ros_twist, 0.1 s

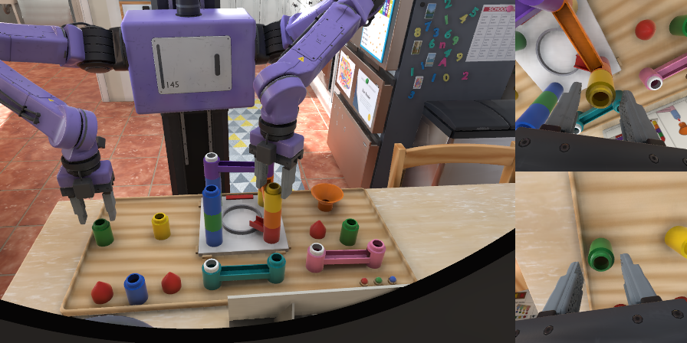R 434 -243 824, 0 0 -100, 0 100 0, 50. L 509 130 908, 0 0 -100, 72 70 0, 50. Base. Camera 1100 -37 1349, -81 18 -55, 20 98 2

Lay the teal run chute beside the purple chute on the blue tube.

right_twist: {linear: {x: 0.000, y: 0.000, z: 0.000}, angular: {x: 0.00, y: 0.00, z: 0.00}}
right_gripper: {position: 0.050}
left_twist: {linear: {x: 0.126, y: -0.091, z: 0.033}, angular: {x: 0.00, y: -0.01, z: -0.68}}
left_gripper: {position: 0.050}
cmd_vel: {linear: {x: 0.000, y: 0.000}, angular: {z: 0.00}}
